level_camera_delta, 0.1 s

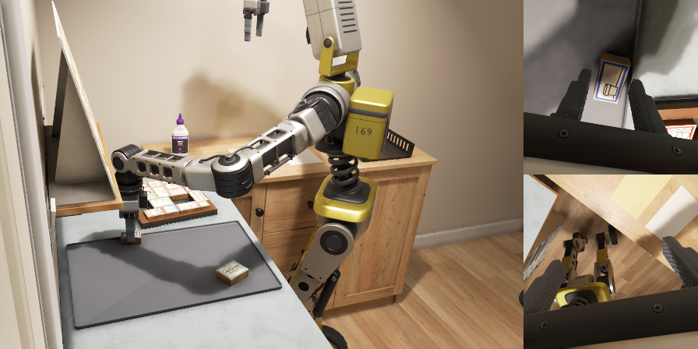R -6 305 1789, 0 100 0, 31 0 95, 110. L -291 720 1139, 0 100 0, -20 0 98, 43. Base. Camera 756, 3 42 91, 100 -7 0

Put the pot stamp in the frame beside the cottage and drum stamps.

R500500500 L501500500500500500478 B500500500
